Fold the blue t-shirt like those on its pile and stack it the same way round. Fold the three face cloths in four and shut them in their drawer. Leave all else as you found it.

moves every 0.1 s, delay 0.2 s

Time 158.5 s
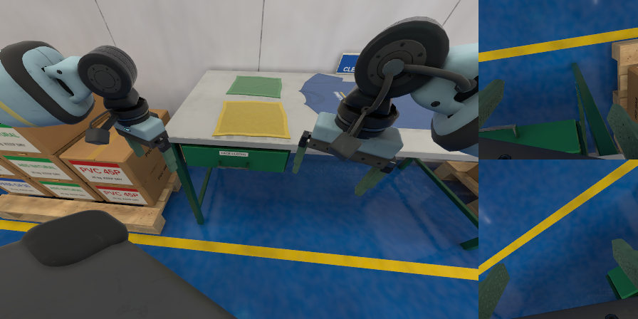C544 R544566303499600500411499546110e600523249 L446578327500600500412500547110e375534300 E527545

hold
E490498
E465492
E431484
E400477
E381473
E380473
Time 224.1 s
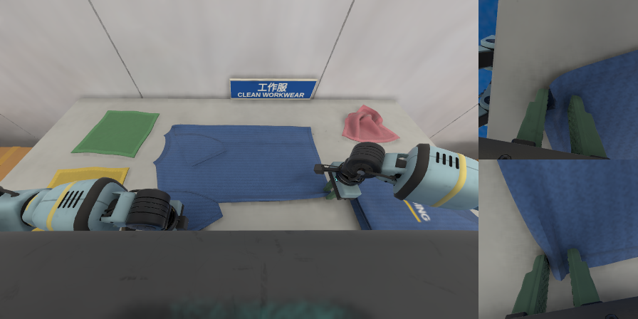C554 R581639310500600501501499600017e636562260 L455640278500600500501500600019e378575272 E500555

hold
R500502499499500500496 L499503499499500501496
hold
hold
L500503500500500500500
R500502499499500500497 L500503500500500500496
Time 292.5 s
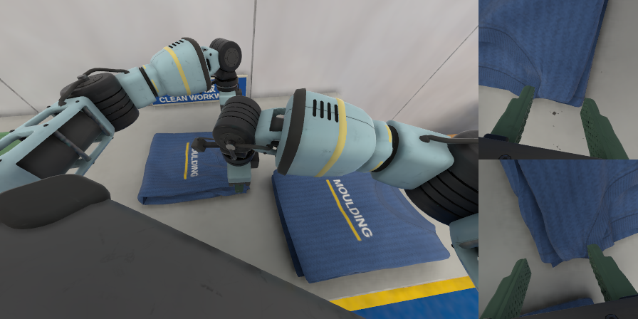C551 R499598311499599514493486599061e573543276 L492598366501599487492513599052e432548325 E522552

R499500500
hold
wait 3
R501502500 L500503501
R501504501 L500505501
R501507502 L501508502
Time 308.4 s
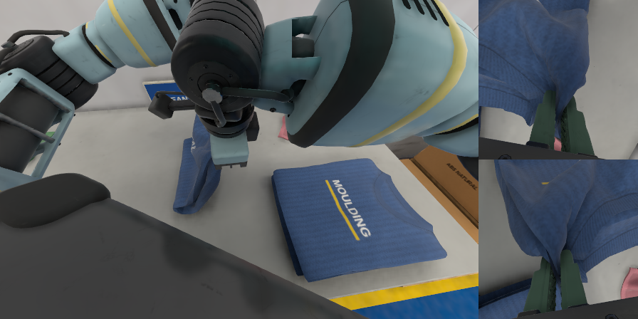C551 R495566304497596526488474596007e573525275 L489568353499600509487491599008e419535324 E522552

R500473499501500500500e498474495 L500472500501500500500e505485497
R500476499e498475494 L500475500e504483496
R500477499e498474494 L500476500501500500500e503480495
R500477500e498473493 L500477500e503479494
R500477499500500500500e498473492 L500476500e503479494
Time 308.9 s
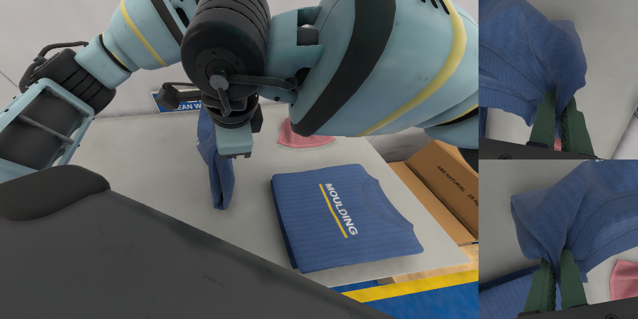C551 R497565309497596527487472595007e574524276 L491566357500600510487490599008e424540327 E522552

R500478499e497475492 L500478500501500500500e503480493
R500479499e497475491 L500479500e503480492
R500480500500500500500e497474489 L500479500e503479491
R500480500e496475488 L500479500e504480490
R500480500e496477487 L500481500e505481489
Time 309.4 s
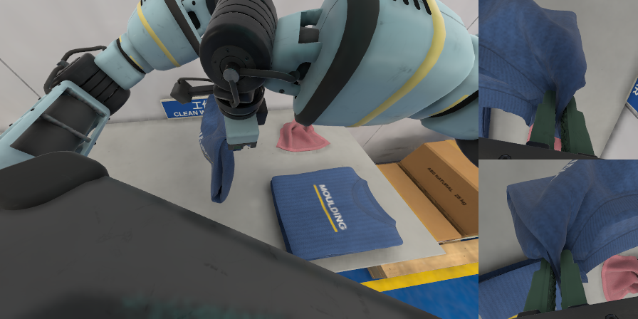C551 R500567316497596528487472595007e576524279 L493567364500599511487489599008e428543331 E522552

R500482499e496478486 L500483500e506482487
R501488500499500500500e495481484 L501489500e508485485
R500494500498500501500e495487485 L501496501499500500500e509490485
R501501501 L501504502498500501500e508499491
L500508502e505505498
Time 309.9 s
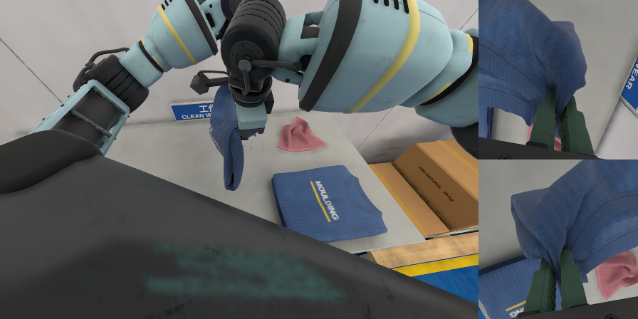C551 R505570328498596528487472595007e578524284 L498571376499599511487489599008e436546336 E522552

R501502501499500500500
hold
hold
hold
hold
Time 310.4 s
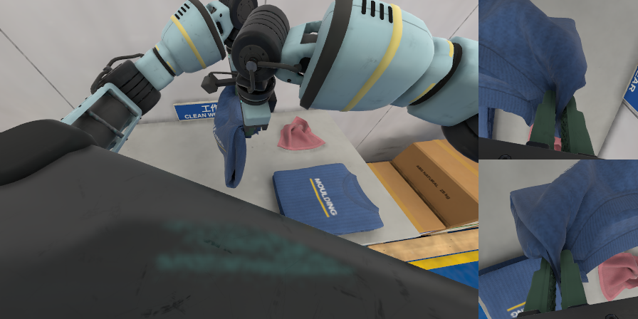C551 R506573332497597525487474596007e579526285 L500575380499600508487491599008e440548338 E522552

R500499500
hold
hold
hold
hold
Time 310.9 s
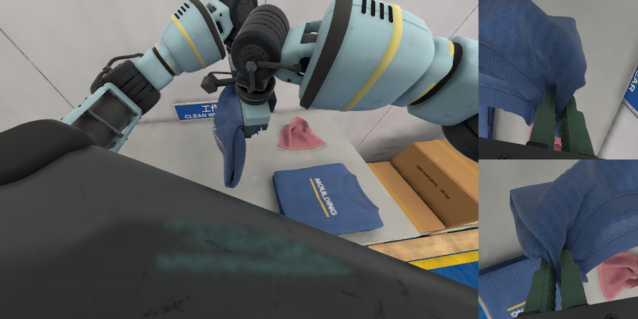C551 R506573332497597526487474596007e579526285 L500575380499600509487491599008e440548338 E522552

hold
hold
hold
hold
hold
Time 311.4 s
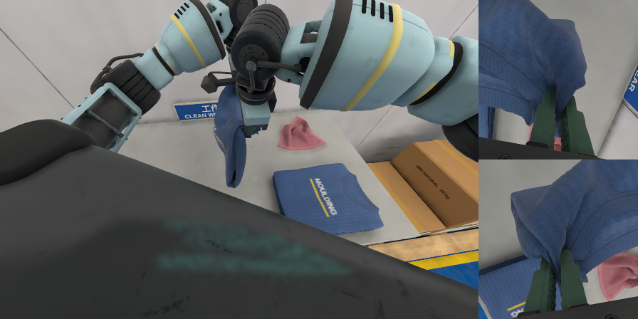C551 R506573332497597526487474596007e579526286 L500575380499600509487491599008e440548338 E522552

hold
hold
B500498500
B501493500
B501486500
B501480500
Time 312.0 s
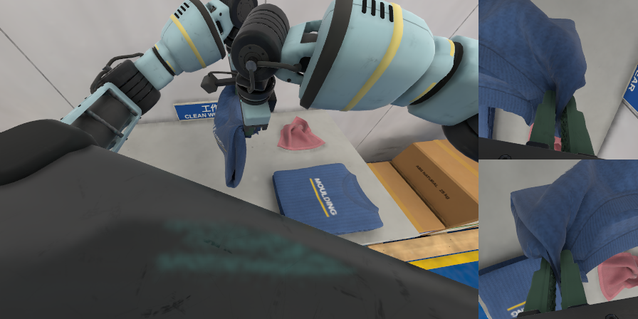C551 R506573332497597526487474596007e579526285 L500575380499600509487491599008e440548338 E522552

B502474500
B503470500
B503468501
B502466501
B502465500
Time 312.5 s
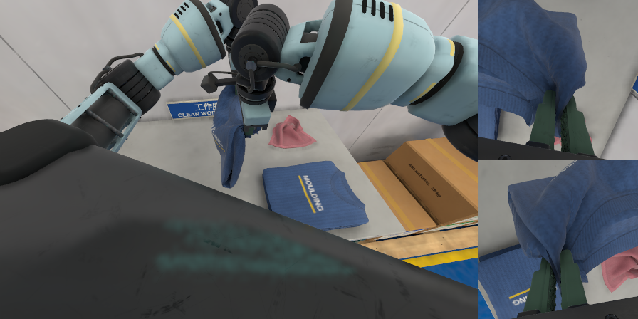C551 R506573332497597526487474596007e579526285 L500575380499600509487491599008e440548338 E522552

B503466500
B503468500
B502472501
B502476500
B501481500
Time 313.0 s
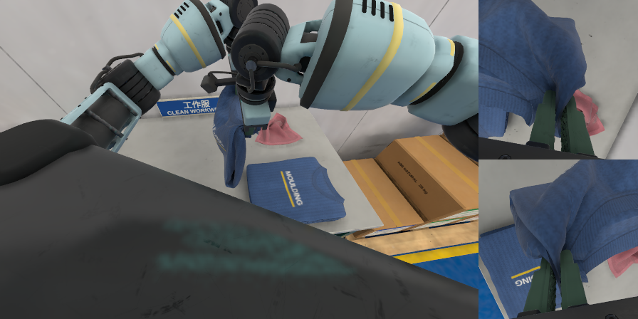C551 R506573332497597526487474596007e578526285 L500575380498600509487491599008e439548338 E522552

B501487500
B501494500
hold
hold
hold
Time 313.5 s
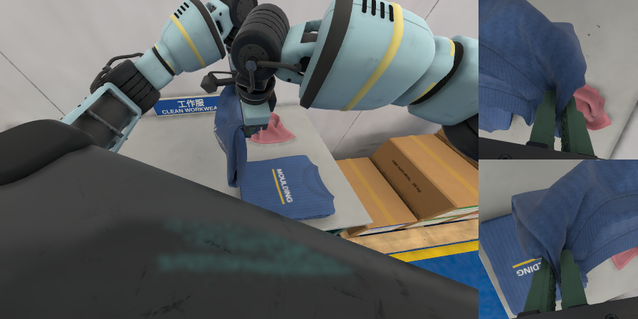C551 R506573332497597526487474596007e579526286 L500574380498600509487491599008e440548338 E522552

hold
hold
hold
hold
hold
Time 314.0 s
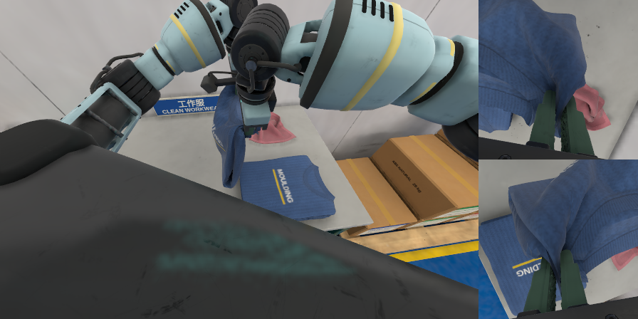C551 R506573332497597526487474596007e579526286 L500574380499600509487491599008e440548338 E522552

hold
hold
L500500500
hold
hold
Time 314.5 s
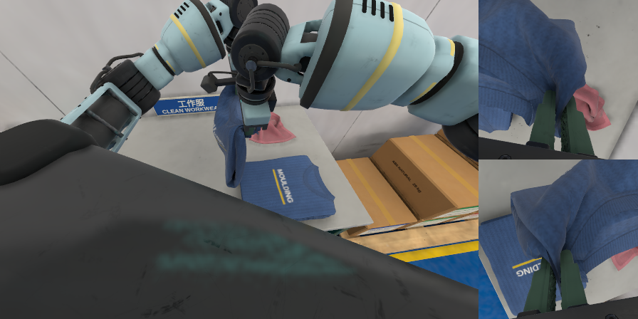C551 R506573332497597526487474596007e579526286 L500574380499600509487491599008e440548338 E522552

hold
hold
hold
R500500500
hold
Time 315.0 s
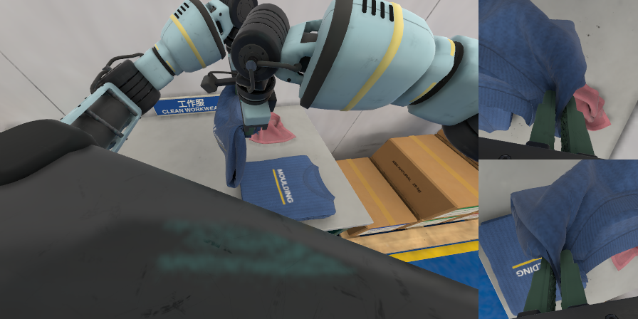C551 R506573332497597526487474596007e579526285 L500575380499600509487491599008e440548338 E522552

hold
hold
hold
R501499494 L501499495
R503499488 L502498489500500500500e495497500
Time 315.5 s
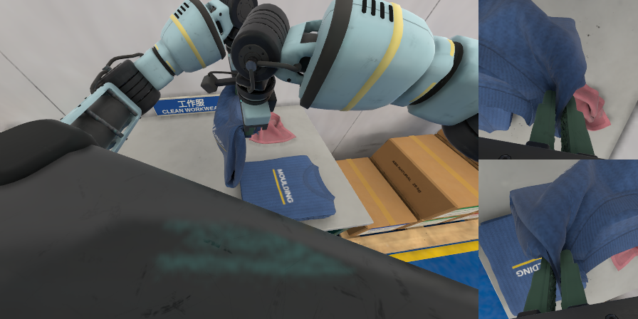C551 R506573332497597526487474596007e579526286 L500575380499600509487491599008e440548338 E522552

R504499483 L504499483499500500500e493494500
R505499480499500500500 L505499480e493492500
R506499478 L506500478499500500500e494492500
R507500477498500500500 L507500477498500500500e494491500
R508500478 L508500477e496490500
